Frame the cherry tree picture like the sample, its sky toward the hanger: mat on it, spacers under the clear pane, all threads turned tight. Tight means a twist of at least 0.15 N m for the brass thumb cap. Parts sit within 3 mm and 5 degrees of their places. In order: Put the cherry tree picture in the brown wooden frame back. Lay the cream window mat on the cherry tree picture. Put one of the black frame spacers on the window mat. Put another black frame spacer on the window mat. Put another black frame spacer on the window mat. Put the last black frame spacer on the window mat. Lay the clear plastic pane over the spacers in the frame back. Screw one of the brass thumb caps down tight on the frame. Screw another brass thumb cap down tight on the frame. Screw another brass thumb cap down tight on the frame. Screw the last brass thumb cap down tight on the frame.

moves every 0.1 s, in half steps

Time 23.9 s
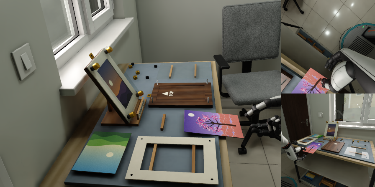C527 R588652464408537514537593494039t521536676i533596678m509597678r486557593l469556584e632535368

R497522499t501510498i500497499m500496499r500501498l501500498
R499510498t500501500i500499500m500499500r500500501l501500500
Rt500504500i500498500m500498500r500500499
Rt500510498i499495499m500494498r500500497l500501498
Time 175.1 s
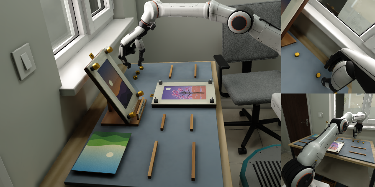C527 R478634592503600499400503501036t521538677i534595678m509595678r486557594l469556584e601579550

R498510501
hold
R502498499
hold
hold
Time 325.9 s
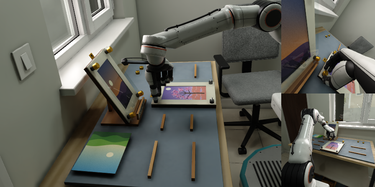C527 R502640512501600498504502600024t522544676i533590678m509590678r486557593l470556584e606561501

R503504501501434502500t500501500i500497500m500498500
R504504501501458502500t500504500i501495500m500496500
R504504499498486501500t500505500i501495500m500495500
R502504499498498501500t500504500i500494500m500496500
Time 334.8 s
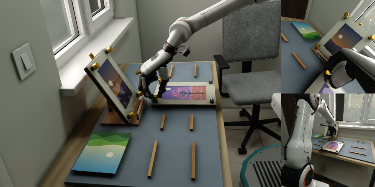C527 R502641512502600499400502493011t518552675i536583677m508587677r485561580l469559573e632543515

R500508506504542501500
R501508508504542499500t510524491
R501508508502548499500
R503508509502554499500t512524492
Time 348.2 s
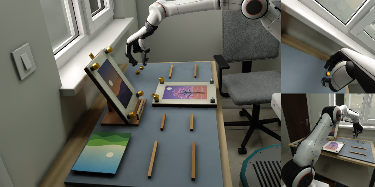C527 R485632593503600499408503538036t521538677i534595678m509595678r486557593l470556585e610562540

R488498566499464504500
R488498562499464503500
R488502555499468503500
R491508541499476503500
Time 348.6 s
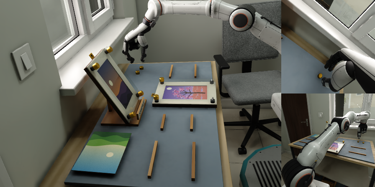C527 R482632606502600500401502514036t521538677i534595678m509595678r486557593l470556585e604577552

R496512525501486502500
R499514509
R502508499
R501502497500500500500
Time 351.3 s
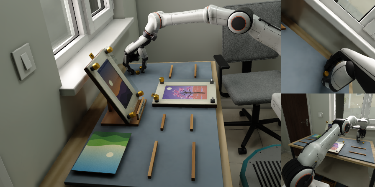C527 R481649605502600500401502510034t521539677i534594678m509594678r486557593l470556585e602580553

Rt500505500i500496500m500495500
Rt500504500i500496500m500495500
Rt500504500i500496500m500495500
Rt500504500i500496500m500495500
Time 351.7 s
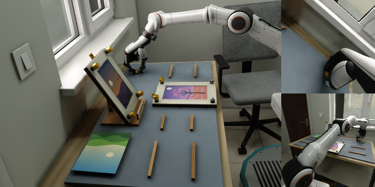C527 R481649605502600500401502510022t521545677i534589678m509587678r486557593l470556585e602580553

Rt500504500i500495500m500495500
Rt500499500m500495500
Rt500499500i500495500m500500499
Ri500495500
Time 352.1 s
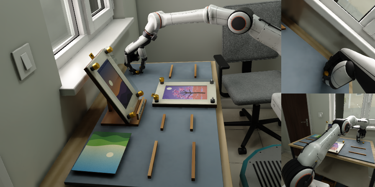C527 R481649605502600500401502510017t522545677i534584678m509583678r486557593l470556585e602580553

Ri500495500m500502500
Rt500505499i500499499m500498500
Rt501510497i499498498m500495499r499501497l500500498
Rt502515496i499496498m499493498r500500496l501500496
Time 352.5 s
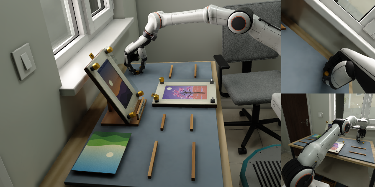C527 R481649605502600500401502510015t521546677i534582678m509583678r486557593l470556584e602580553

Rt501512497m499495498r500500496
Rt501510498r500500496l501501496
Rr500500496l501501496
Rr500501496
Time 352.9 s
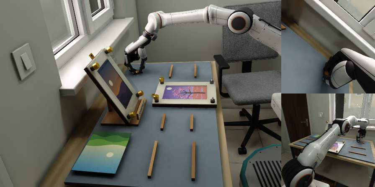C527 R481649605502600500401502510014t522547677i534582678m508583678r486557587l470556579e602580553

Rr500501496l500501497
R502490499r499501496l500501497
R502478499
R502456499t500509497r499501497l500501497
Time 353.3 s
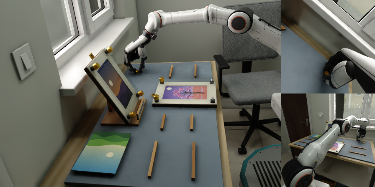C527 R481647605502600500401502510014t522547677i534582678m508583678r486558583l470558575e602580553

R501430497
R506414492500496500500
R513416483500492500500t501511497i498494498m500495498r500502499l500501499
R527438469500484500500t501512497m500494498r500502499
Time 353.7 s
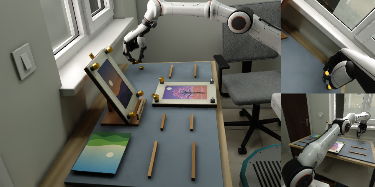C527 R482631603501600501400501507014t521547676i534582678m508583678r486559580l469559573e603579553

R539470450499474498500t501514496i498493497m500493497r500502499
R548490438499466498500r500502499
R557498427498460501500i499493498
R563498420498456501500
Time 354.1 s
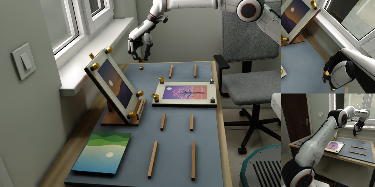C527 R491627591501600501401501484013t521548676i533582677m509583678r486561579l469559572e611565548

R567498414499452498500
R565498413499452496500
R563500414497454497500
R565500413497454497500
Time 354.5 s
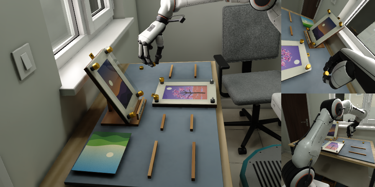C527 R505627573500600502413501451013t521548676i534582678m509583678r486561579l469559572e621554541

R565498415497454497500
R565498415497452497500
R564500418499454496500
R565500415499454496500
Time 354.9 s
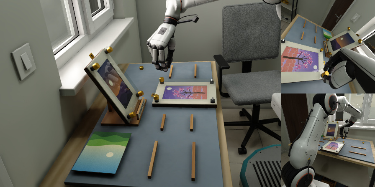C527 R519627555500600503435502424013t521548676i534582678m509583678r486561579l469559572e628547535

R565500415497452497500
R565500415497452497500
R564500418499454496500
R563498416499454496500
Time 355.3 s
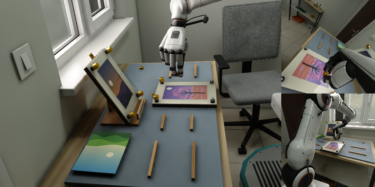C527 R533627536499600503466502406013t521548676i534582678m509583678r486561579l469559572e634543528

R563500416499454496500
R565500415499454496500
R565498415498452494500
R565498415498452494500
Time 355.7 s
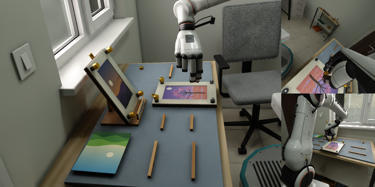C527 R546627518498600503500503400013t521548676i534582678m509583678r486561579l469559572e639540522

R563500420499456496500
R555500429499462496500
R544500444497470497500
R528504465497480497500
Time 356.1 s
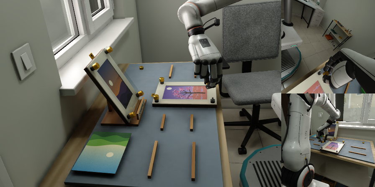C527 R558627503498600502529503404013t521548676i534582678m509583678r486561579l469559572e644538517

R514508485499490496500
R505514496
Rt500511497i498494498m500494497
Rt500508498i499495498m500495498
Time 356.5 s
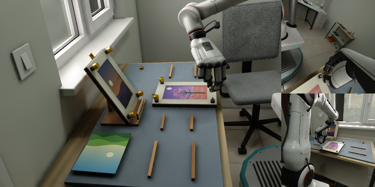C527 R559629501500600502533502406013t521548676i534582678m509583678r486561579l469559572e643538517

hold
hold
hold
hold
R503500501
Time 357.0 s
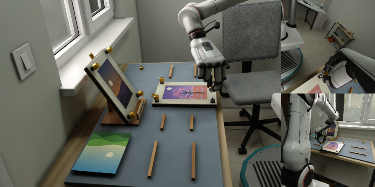C527 R559629501500600502533502406014t521547677i534581678m509583678r486561579l469559572e643538517

hold
R501500502
hold
hold
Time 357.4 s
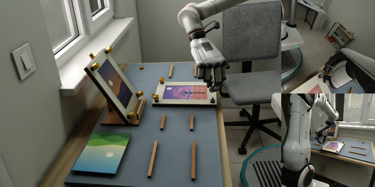C527 R559630501500600502533502406014t521547677i534581678m509583678r486561579l469559572e643538517

R504514501
R504528501
R504532501
R504528499t500511497
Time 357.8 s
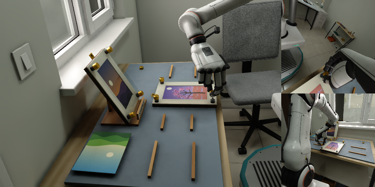C527 R560635501500600502533502406014t521547677i534581678m509583678r486561579l469559572e642539517

R504522501t500509498
R503514501
R503510501t500511497m500494497
R502508499t500510498m500495498
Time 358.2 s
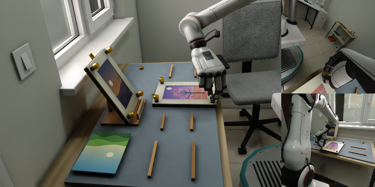C527 R560639501500600502533502406014t521547677i534581677m509582677r486561579l469559572e641539517

R502504499
Rt501510497
Rt501512496
Rt501514495i498494498m500494497
R501502502501506502500
R501502502501538502500t501514496
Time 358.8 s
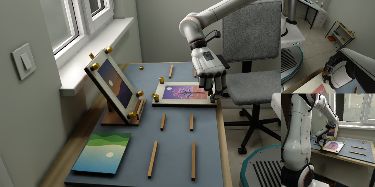C527 R560639501500600502531502405013t521547676i533581677m509582677r486561579l469559572e641539517

R502502499500574500500
R500502500498590501500
R500500500499594503500
R503500501499590504500
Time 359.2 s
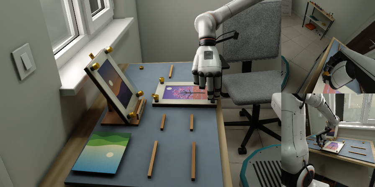C527 R560639501502600502470502405013t521547676i533581677m509582677r486561579l469559572e658535516

R502502499501584504500
R500500500501578502500
R500500500501572502500
R500502500501562504500
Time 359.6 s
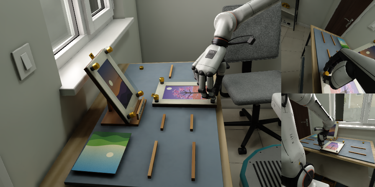C527 R560639501503600501422503437013t521547676i533581677m509582677r486561579l469559572e675535513

R503502501501554504500
R501502502501546502500
R500502500501542502500
R500500500503540501500
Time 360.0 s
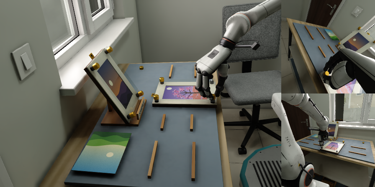C527 R560639501502600500405502470013t521547676i533581677m509582677r486561579l469559572e684536513

R500502500503538501500
R500502500501536502500
R500500500500534500500
R500502500502536499500
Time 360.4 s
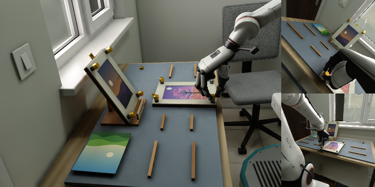C527 R560639501502600499400502497013t520547676i533581677m509582677r486561579l469559572e687536515

R500502500502536499500
R500502500502540499500
R500502500502546499500
R501502502500554500500
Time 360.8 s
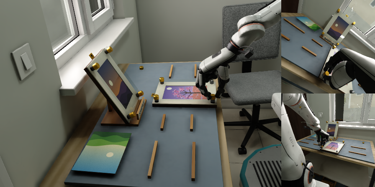C527 R560639501502600499404502528013t520547676i533581677m509583677r486561579l469559572e686536517

R501502502500564500500
R501502502502572499500
R498502501501582497500t503514496
R499502503501590497500
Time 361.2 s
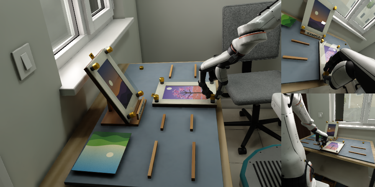C527 R560639501500600498432502573013t520547676i533581677m509583677r486561579l469559572e675535516

R499502503501594497500
R501502502501594497500
R501502502501592496500
R501502502501594496500
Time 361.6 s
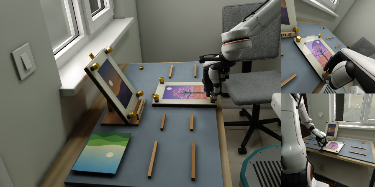C527 R560639501499600498495502600013t521547676i533581677m509582677r486561579l469559572e655536508

R501502502499594496500
R501502502499594498500
R501502502499594498500
R501502502499592498500
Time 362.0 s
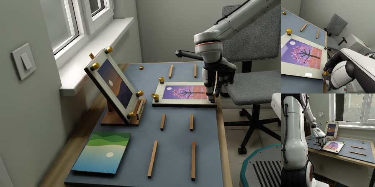C527 R560639501498600499561502580013t521547676i533581677m509582677r486561579l469559572e638541503

R501502502497594499500
R501500502497586499500
R501500502497550499500
R501500502497516499500
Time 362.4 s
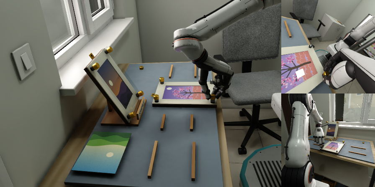C527 R560639501498600500594502534013t521547676i533581677m509583677r486561579l469559572e629545505

hold
hold
Rt502510498i499496499m499495499
Rt501503500i500499500m500499500
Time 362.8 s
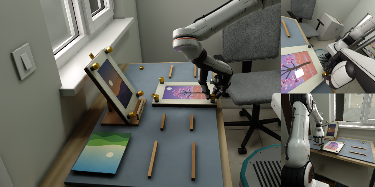C527 R560639501499600500594501533014t521547676i533581677m509583677r486561579l469559572e628545505

Rt500499500i500501500m500501500
Rt500499500i500501500
Rt500498499i500502499m500502499
Rt500498500i500502500m500502500
R503500501t500496500i500504500m500504500
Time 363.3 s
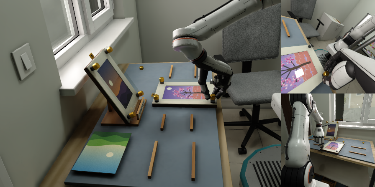C527 R560639501498600500594502533019t521545676i533584677m509585677r486561579l469559572e628545505

Rt500498500
Ri500504500m500503500r500499502l500499502
Rr500495505l500500504
R501498502500490500500i500502500r500499507l501498505
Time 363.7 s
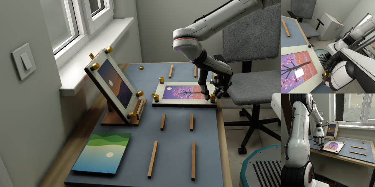C527 R560640501498600500594502533025t521543676i533588678m509589677r486559582l468559574e628545505

R500496500500452500500t501500500r500499505l501497508
R501494497500414500500i500501500r500499503
R503492497501398502500m500501501r499501505l500500504
R504494499501394502500r499501505l501500503
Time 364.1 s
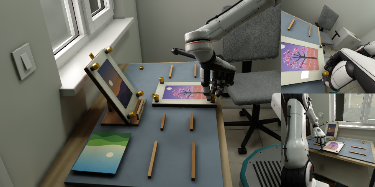C527 R560639501499600498564502577026t521543676i533590678m509589677r486558588l469556582e637541503

R502496499503394501500r500501504
R503498501503396501500
R503498501501396502500r500499502
R503496501501394502500
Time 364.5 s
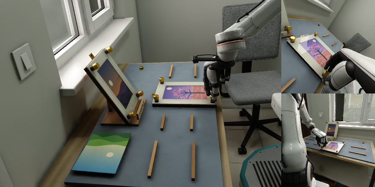C527 R560639501501600498489502599026t521543676i533590678m509590678r486558592l470556584e656535508

R503496501501394502500
R503498501501398502500r500499501
R503498501499408503500
R503496501499416503500
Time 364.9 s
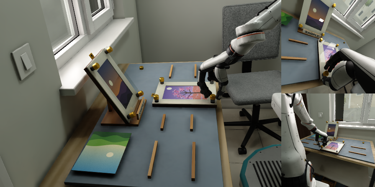C527 R560639501503600499424503565026t521543676i533590678m509590678r486557594l470556584e677535516

R503496503499426503500
R503498501499440503500
R501498502499450503500
R501498504499456503500
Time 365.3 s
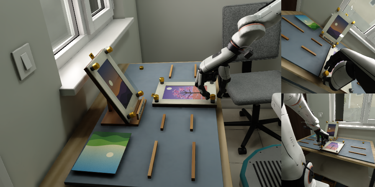C527 R560639501503600501402503521026t521543676i533590678m509590678r486557594l470556584e686536517

R499496504497460503500
R499496503497462503500
R501498502498464501500
R501500502500464500500
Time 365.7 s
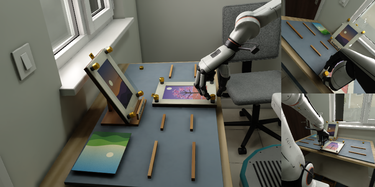C527 R560639501502600501400502492026t521543676i533590678m509590678r486557594l470556584e688536515

R499500503498464501500
R499500503498464501500
R501498502498462501500
R501498502498460501500
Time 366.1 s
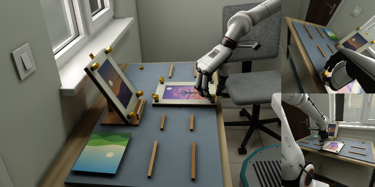C527 R560639501502600502407502464026t521543676i533590678m509590678r486557594l470556584e684536513

R500500500498454501500
R498500501497448499500
R499500503499442498500
R499498503499432498500
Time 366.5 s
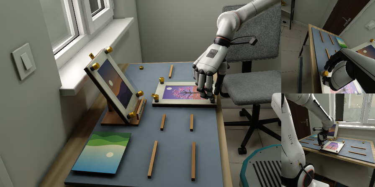C527 R560639501501600502427502432026t521543676i533590678m509590678r486557594l470556584e675535513

R501500502499424498500
R501502502499416498500
R501502502499408498500
R500502500499400496500
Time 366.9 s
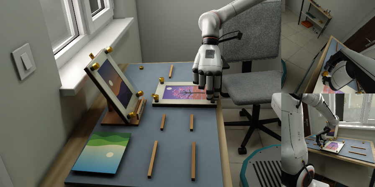C527 R560638501498600502481502402026t521543676i533590678m509590678r486557594l470556584e656535516

R500504500501398496500m500498500
R499506503501428496500t500504501i500497501m500494500
R501504502501470496500
R503500501t500504500i500496500m500494499
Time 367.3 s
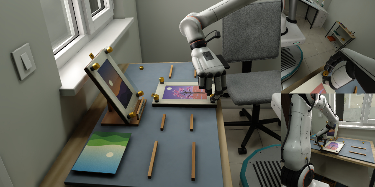C527 R560639501498600501533502406020t522545677i533588679m509585678r486557594l470556584e641539517

Rt500506500i500494500m500494500
Rt500506500i500494500m500499500
Rt500501499i500499499m500499499
Rt500506498i499498499m500497498r500500499l500500499
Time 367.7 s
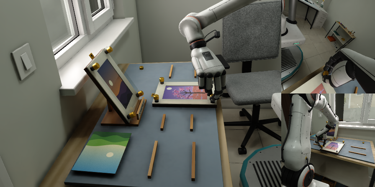C527 R560639501499600501533502405016t521547678i534584679m509584679r486557594l470556584e641539517

Rt501510497i499496498m499494498r500500496l501500496
Rt501509497
Rt501509497i499495498r500500496l501501496
R503498501500530500500m500495498r500500496l501501496
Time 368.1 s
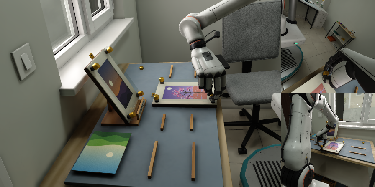C527 R560639501499600501533502405014t521548676i534584678m508582678r486557590l470556580e641539517

R503498501500574500500r500500496
R503498501501600502500t501510498r500501496l500501497
R503498501499604503500t501512497i499494499m500495498r500501496l500501497
R503496501499594503500t501513496i499494498m500494497r500501496l500501497
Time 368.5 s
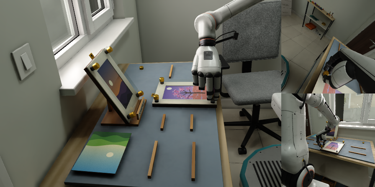C527 R560640501502600502470502405014t521548677i533584678m509582678r486557585l470558576e657535516

R503496501499586504500t502513496r500501496l500501497
R504498499501576504500
R504496499501566504500r499502498l500501498
R502496499501558504500
